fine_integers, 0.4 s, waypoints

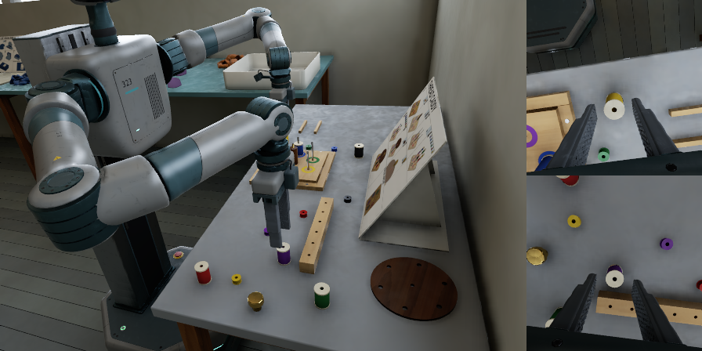R 597 -259 83, 1 0 -100, 0 100 0, 52. L 429 336 50, 0 0 -100, 0 100 0, 52. Base. Camera 810 -837 583, -33 80 -50, 94 33 -10
59701,-25887,8310,75,31348,-15,5183,42921,33625,4994,5,-31388,38,5193,0,0,0

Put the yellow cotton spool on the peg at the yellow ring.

59713,-25884,8310,76,31348,-11,5183,42906,33604,2517,-4,-31410,58,5193,13,6,-1
